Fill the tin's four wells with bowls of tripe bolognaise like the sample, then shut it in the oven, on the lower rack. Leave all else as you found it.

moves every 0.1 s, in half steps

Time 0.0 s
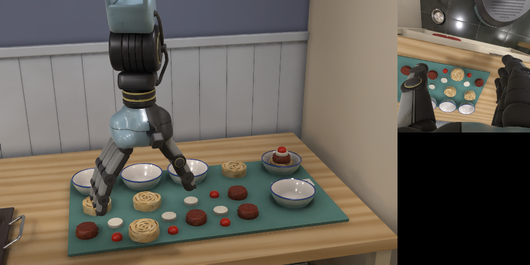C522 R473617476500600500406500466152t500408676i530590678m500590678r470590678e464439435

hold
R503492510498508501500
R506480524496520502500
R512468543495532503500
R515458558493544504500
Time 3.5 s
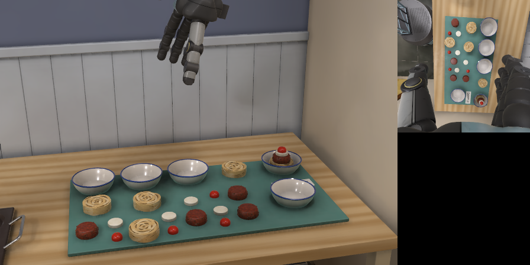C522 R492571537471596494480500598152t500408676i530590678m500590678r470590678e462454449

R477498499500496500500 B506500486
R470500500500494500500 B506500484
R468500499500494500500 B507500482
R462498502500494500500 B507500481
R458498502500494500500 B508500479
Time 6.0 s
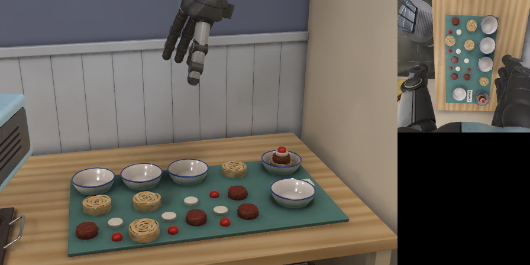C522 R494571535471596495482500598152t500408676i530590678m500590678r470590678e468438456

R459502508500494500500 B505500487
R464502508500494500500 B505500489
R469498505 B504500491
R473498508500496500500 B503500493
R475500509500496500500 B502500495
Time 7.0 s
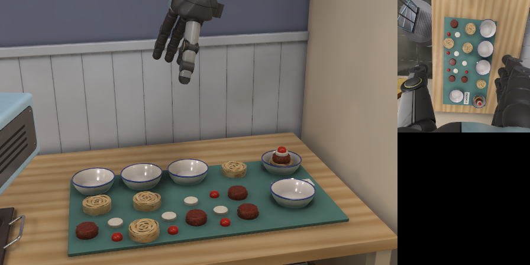C522 R489571538471596494479500598152t500408676i530590678m500590678r470590678e467436458

R498500501
hold
hold
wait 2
R500506500e500506500
R500516500e500516500
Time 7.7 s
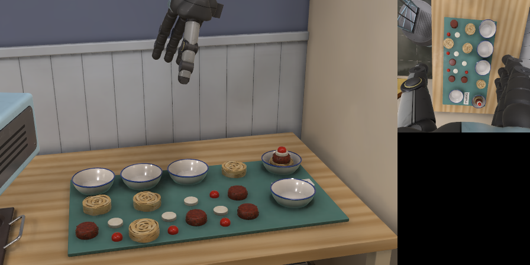C522 R489571538471596494479500598152t500408676i530590678m500590678r470590678e467437458

R500530500e500530500
R500540500e500540500
R500550500e501548502
R500556500e502550504
R500552500e501548502
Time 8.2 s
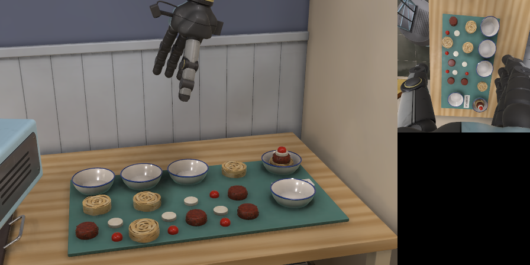C522 R489582538471596494479500598152t500408676i530590678m500590678r470590678e467447459

R500546500e500544500
R499542498e500542500
R499540498e500542500
R500544500e500544500
R500542500e499544498
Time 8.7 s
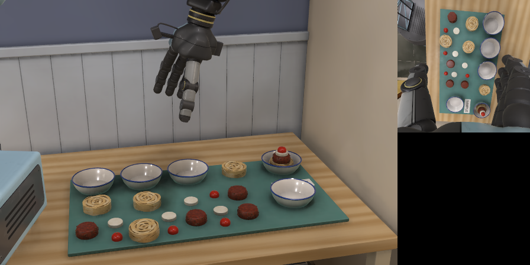C522 R489593538471596494479500598152t500408676i530590678m500590678r470590678e467458459

R500546500e500546500
R500544500e500546500
R500544500e500546500
R500544500e500546500
R500546500e500546500
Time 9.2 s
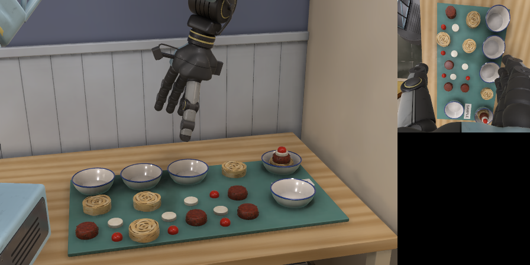C522 R489604538471596494479500598152t500408676i530590678m500590678r470590678e467469459

R500546500e500546500
R500544500e500544500
R499540498e499542498
R500534500e498540496
R500524500e497530495
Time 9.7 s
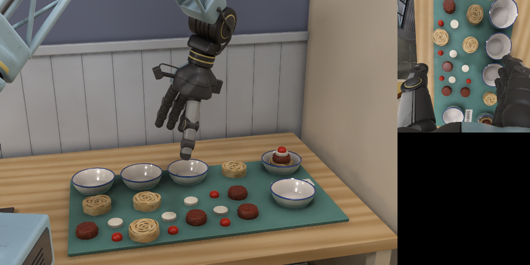C522 R489615538471596494479500598152t500408676i530590678m500590678r470590678e467480459

hold
hold
hold
hold
hold
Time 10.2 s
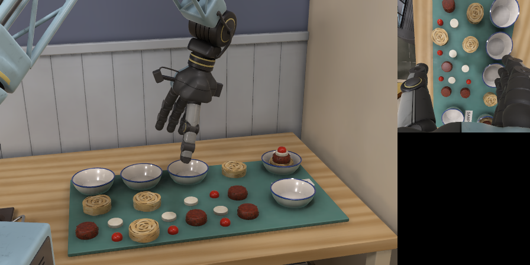C522 R489616538471596494479500598152t500408676i530590678m500590678r470590678e467482458

hold
Ri500502499r500502499
Ri500511495r500511495
Ri500517491r500517491
Ri500523487r500523487
Ri500521487r500521487
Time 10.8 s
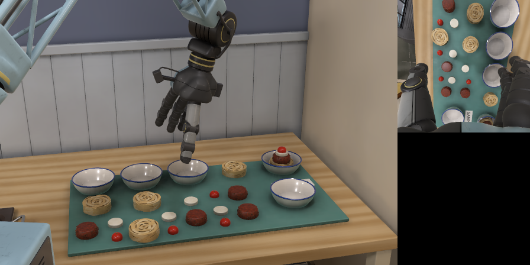C522 R489616538471596494479500598152t500407676i530607670m500590678r470607670e467482458

Ri500518487r500518487
hold
hold
hold
R494506494501496497500t500504500m500497500
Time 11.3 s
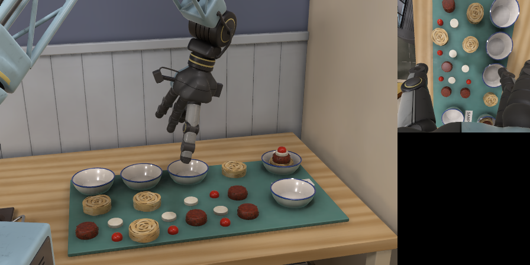C522 R489616538471596494479500598152t500407676i530624657m500590678r470624657e467482458

R492510489501494497500t500507500m500493500
R488512486503492496500t500509500m500491500
R490512485503492496500t500510500m500490500
R489516483503492496500t500510499m500490499
R486516483502492495500t500508499m500490499
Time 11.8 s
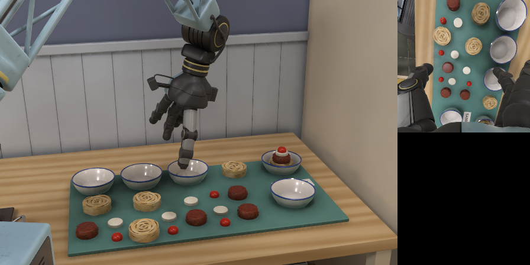C522 R487619535474596494474499596136t500419677i530625657m500578679r470625657e466480457

R484520479502490495500t500507500m500490500
R483520477503488494500t500506500m500490500
R484522475503486494500t500507500m500489500
R482522475503486494500t500507500m500489500
R481524474503486494500t500508499m500489500
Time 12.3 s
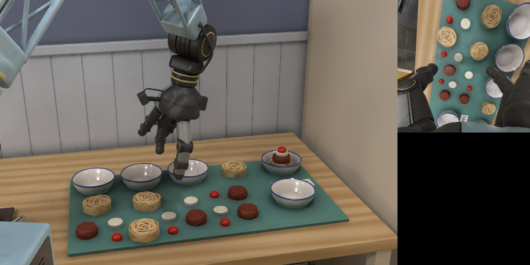C522 R483625529480598494463498593106t500431676i530625657m500560678r470625657e463478456

R481524474503488494500t500508499m500495500
R480524472502486492500t500509500m500495500
R480524472502486492500t500509500m500495500
R480524472504486491500t500509500
R480526472505486493500t500498500m500498500
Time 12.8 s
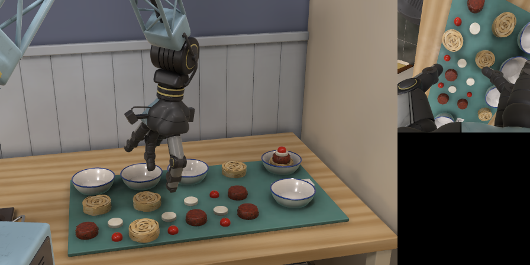C522 R478631522487599495452498588085t500442676i530625657m500551678r470625657e460475455

R480524472503486494500t500501500i500499501m500493500r500499501
R481524474503486494500t500499500i500500499m500499500r500500499
R482522475503486494500t500504500
R481522474503486494500t500505500i500501499r500501499
R482522475503488494500t500505500
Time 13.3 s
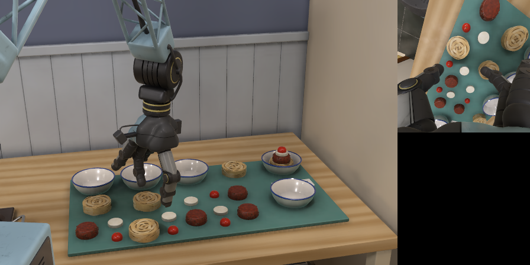C522 R474637515493600497441498581081t500444676i530621661m500549678r470621661e457473455

R482522475503488494500t500501500m500498500
R486520478502488495500t500505500i500501499m500491499r500501499
R487516480502490495500t500502500i500503497m500501500r500503497
R490514485502492495500
R488512486503494496500
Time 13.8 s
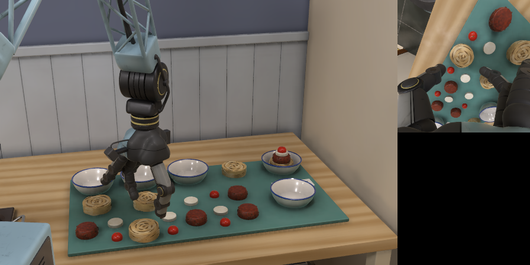C522 R470642510498600499434499575076t500448676i530621660m500547678r470621660e454473455

R491512487503494496500i500504496r500504496
R492512486501494497500
R494508489501494497500r500505496
Ri500505496
Rr500503497
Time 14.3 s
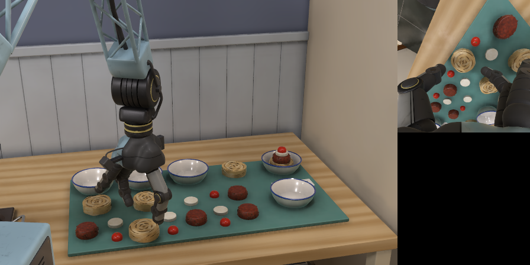C522 R469644508500600500431500572078t500448676i530622659m500549678r470624657e452472456

Ri500503497
hold
R498516501
R498542501
R496558502
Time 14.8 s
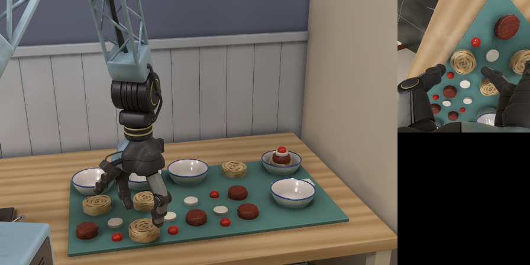C522 R468648508500600500431500572078t500448676i530625656m500549678r470625656e453475458

R496554502
R498536501
hold
hold
hold
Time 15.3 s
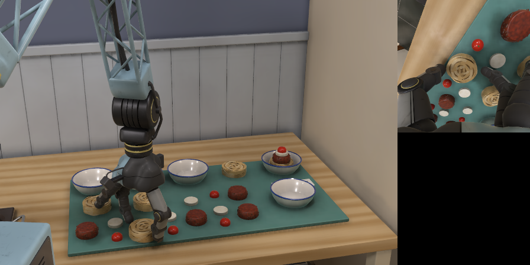C522 R468656508500600500431500572078t500448676i530625656m500549678r470625656e454480463

hold
R500500500t500502500m500498500
Rt500505500m500495500
hold
Rt500505500m500495500
Rt500505500m500495500
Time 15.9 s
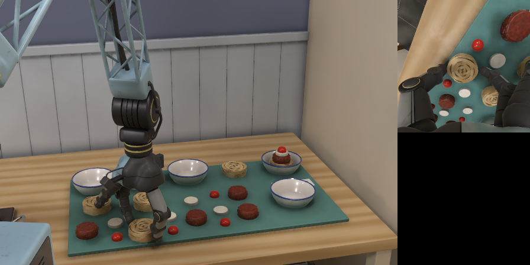C522 R468656508500600500431500572069t500452676i530625656m500545678r470625656e454480463

Rt500505500m500495500
Rt500505500m500495500
Rt500502500i500499501m500497500r500499501
Rt500503499i500494505m500494499r500494505
Ri500493506r500493506
R500496500t500504499i500493506m500493499r500493506
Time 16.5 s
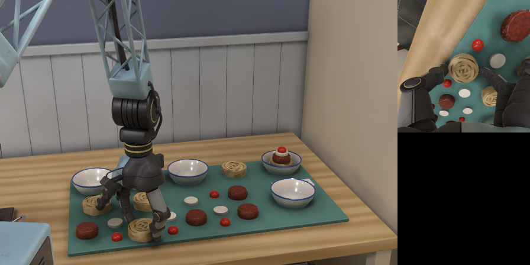C522 R468656508500600500431500572063t500455676i530620661m500541678r470620661e454480463

R499478503i500492506r500492506
R499454510i500492506r500492506
R499426523i500492505r500492505
R497414540i500493504r500493504
R494428574i500494503r500494503
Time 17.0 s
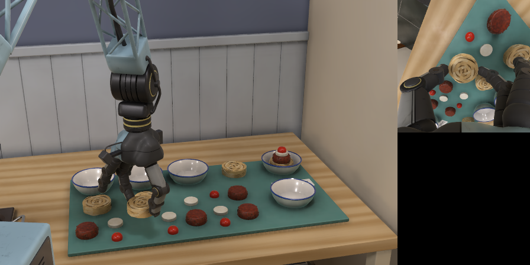C522 R468641514500600501431499572062t500455676i530608669m500540678r470608669e451473457

R491454605
R489480627
R490492633
R489496631
R489500631e483560561
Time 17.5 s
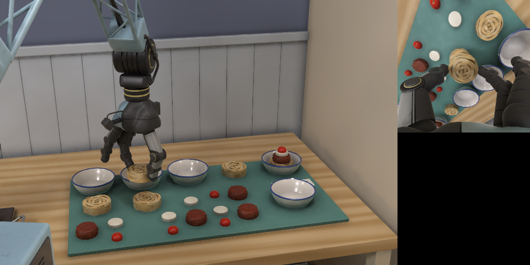C522 R465636542500600500431500572062t500455676i530605670m500540678r470605670e448481467

R489504627
R490506617
R493506597
R496506573
R497504540
